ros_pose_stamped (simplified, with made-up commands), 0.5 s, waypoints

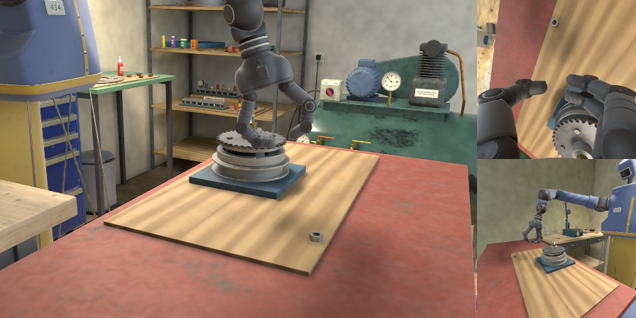R 896 -381 143, 36 -6 -93, -92 -20 -34, 29, tips 0 -27 159, 15 25 161, -15 25 160. Camera 1044 -1260 374, -25 92 -29, 96 27 3
pose: {position: {x: 0.8963, y: -0.3814, z: 0.1434}, orientation: {x: -0.757, y: 0.627, z: -0.159, w: 0.092}}
gripper: {position: 0.0295}
thumb: {thumb_x: 0.0000, thumb_y: -0.0269, thumb_z: 0.1589}
index: {index_x: 0.0152, index_y: 0.0249, index_z: 0.1607}
middle: {middle_x: -0.0152, middle_y: 0.0252, middle_z: 0.1598}

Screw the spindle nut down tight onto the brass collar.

pose: {position: {x: 0.9887, y: -0.5131, z: 0.0649}, orientation: {x: -0.888, y: 0.459, z: -0.004, w: -0.002}}
thumb: {thumb_x: 0.0000, thumb_y: -0.0266, thumb_z: 0.1590}
index: {index_x: 0.0152, index_y: 0.0258, index_z: 0.1605}
middle: {middle_x: -0.0152, middle_y: 0.0253, middle_z: 0.1597}
